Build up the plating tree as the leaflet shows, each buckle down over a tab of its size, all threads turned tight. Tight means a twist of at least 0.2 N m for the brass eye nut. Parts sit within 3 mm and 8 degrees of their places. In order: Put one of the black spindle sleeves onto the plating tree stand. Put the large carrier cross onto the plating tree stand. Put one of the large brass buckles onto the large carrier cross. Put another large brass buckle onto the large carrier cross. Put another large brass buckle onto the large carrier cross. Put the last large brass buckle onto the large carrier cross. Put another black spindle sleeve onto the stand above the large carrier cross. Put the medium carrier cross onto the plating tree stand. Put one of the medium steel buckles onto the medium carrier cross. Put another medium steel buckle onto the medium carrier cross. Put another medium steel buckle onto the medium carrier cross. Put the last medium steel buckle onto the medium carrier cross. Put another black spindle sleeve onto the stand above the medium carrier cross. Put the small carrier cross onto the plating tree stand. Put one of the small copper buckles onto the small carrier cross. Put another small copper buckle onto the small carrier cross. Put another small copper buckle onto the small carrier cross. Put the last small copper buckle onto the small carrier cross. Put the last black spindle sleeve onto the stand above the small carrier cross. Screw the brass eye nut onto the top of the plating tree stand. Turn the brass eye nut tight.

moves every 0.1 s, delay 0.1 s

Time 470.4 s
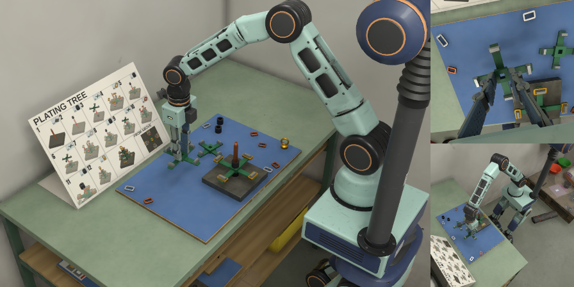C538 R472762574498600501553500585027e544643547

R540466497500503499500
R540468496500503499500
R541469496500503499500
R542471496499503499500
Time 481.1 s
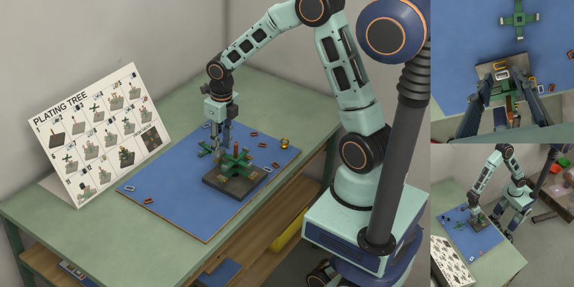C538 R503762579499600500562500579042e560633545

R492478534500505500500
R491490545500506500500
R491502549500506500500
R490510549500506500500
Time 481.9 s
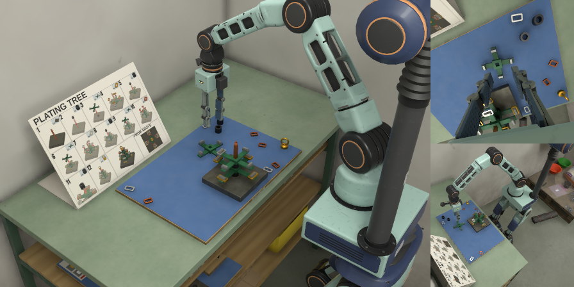C538 R496758613500600500572500569042e554646561

R491521546501506501500
R491524544501506501500
R491526540501505501500
R494524528501503500500
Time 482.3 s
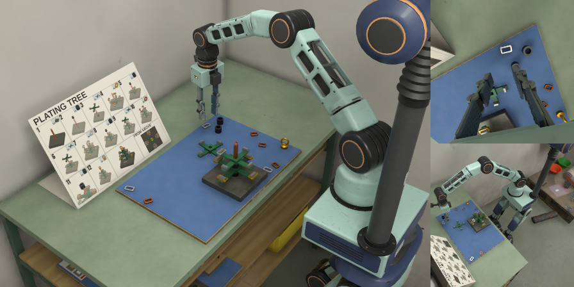C538 R493765631500600500577500564042e548664573

R497520517
R498512507
hold
hold
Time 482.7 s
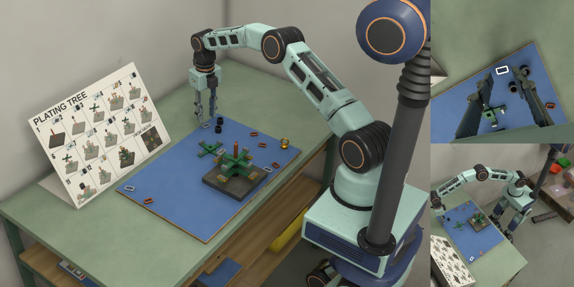C538 R491775641500600500580500560042e545676578

hold
R500506500
R500512499
R500516499
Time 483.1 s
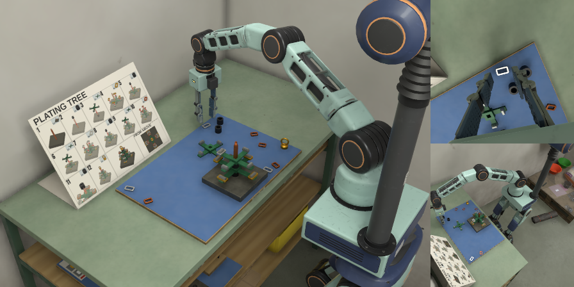C538 R491776641500600501580500560042e545676578

R500515500501501501500
R500511501
R500507500500500500500
hold
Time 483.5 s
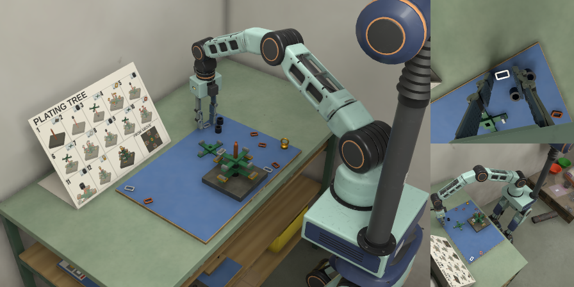C538 R491782641499600501580500560042e544678579

hold
hold
hold
R500500500500500500480
hold
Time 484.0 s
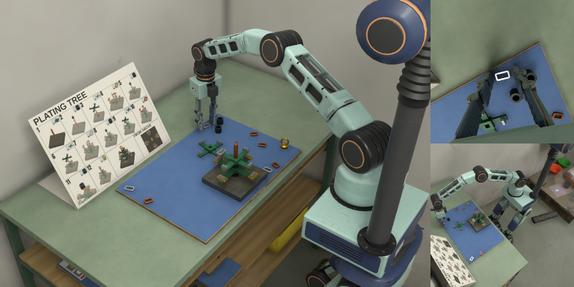C538 R491783641499600501580500560042e544679579

hold
hold
hold
hold
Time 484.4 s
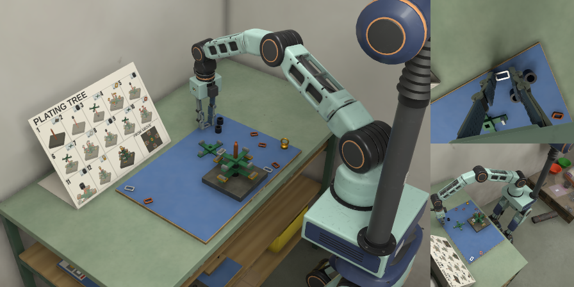C538 R491783641499600501580500560029e544679579

R500498500
R500489500500500500504e505494500
R501477498500501500500
R507467487500508500500
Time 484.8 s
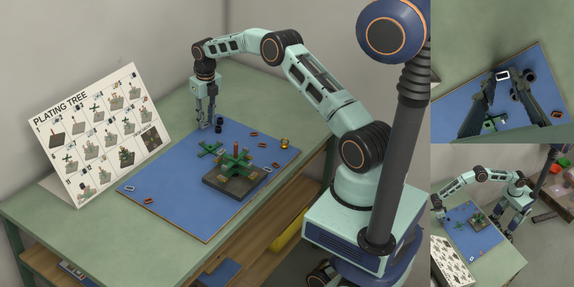C538 R491782641499600501580500560029e545678579

R514465473500517500500
R519468463500524500500
R523475459499528500500
R524481456498530499500
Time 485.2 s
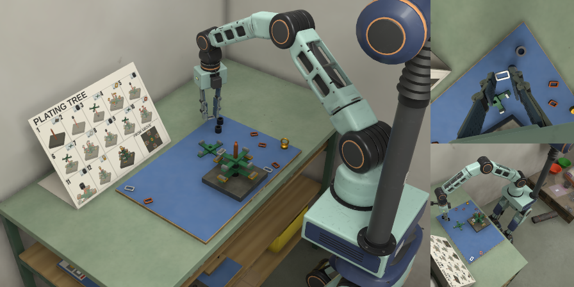C538 R495768633499600502589500545029e550659571

R524483454498531499500
R524484454499531499500
R524486454499531500500
R524488453499531500500
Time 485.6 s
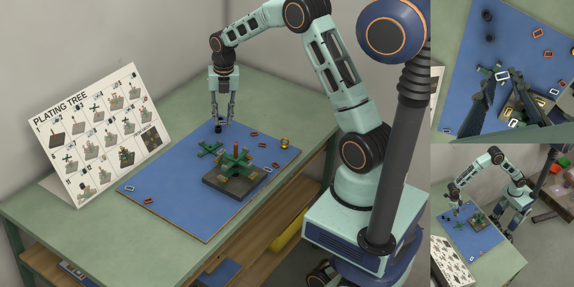C538 R506759612499600502600501496029e555641555

R524489453499530499500
R525492453499529499500
R523497457499526499500
R517504467499517499500
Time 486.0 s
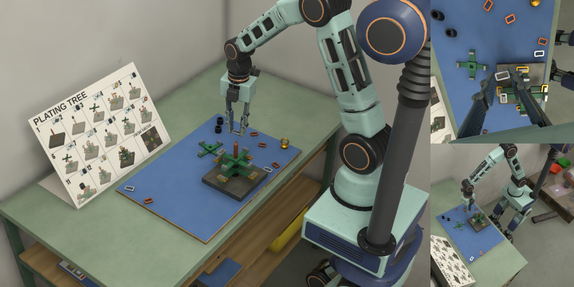C538 R517755591499600502588502452029e562629539

R511510479499508499500
R505509491
hold
hold
